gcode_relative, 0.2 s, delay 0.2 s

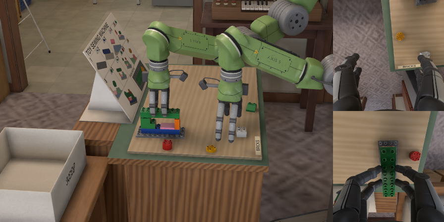R 622 -141 98, 0 0 -100, 35 94 0, 25, tips 19 -20 145, 18 21 146, -18 20 145, -18 -20 145. L 467 72 135, 0 0 -100, -51 -86 0, 126, tips 18 74 147, 18 -74 147, -18 -74 147, -18 74 147. Base. Camera 968 1285 891, -22 -85 -48, -97 26 -2

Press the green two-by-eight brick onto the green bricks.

T1 G91 G1 X-0.5 Y0.3 Z-6.5 A0.0 B0.0 C0.0 S9.8
T2 G91 G1 X-0.4 Y0.0 Z0.2
